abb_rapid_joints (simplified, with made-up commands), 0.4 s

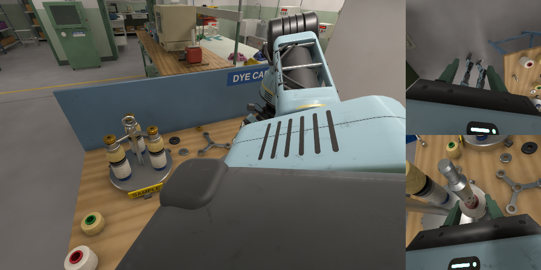R joints -9 119 -69 86 -132 -74 18, 214 -632 108, 50 52 -69, 72 -70 -1, 51. L joints 125 56 -81 120 -73 104 -96, 398 253 317, 0 1 -100, 31 -95 -1, 64. Torso joints 450. Base. Head -66 38. Camera 123 -79 578, 32 -72 -61, -91 -41 0
T_ROB_R: MoveAbsJ [-9.3,119.0,-68.8,85.7,-132.0,-74.0,18.4], v10, fine, tool0;
T_ROB_R: g_MoveTo 51.5;
T_ROB_L: MoveAbsJ [125.4,56.0,-81.0,119.6,-72.7,104.0,-95.8], v10, fine, tool0;
T_ROB_L: g_MoveTo 63.6;
Set_torso [450.4];
Set_base [0.0,0.0,0.0];
Set_head [-65.9,37.8];

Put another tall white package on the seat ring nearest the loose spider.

T_ROB_R: MoveAbsJ [-10.1,117.1,-67.3,84.5,-132.4,-72.9,18.4], v40, fine, tool0;
T_ROB_R: g_MoveTo 50.6;
Set_base [0.0,0.1,0.0];
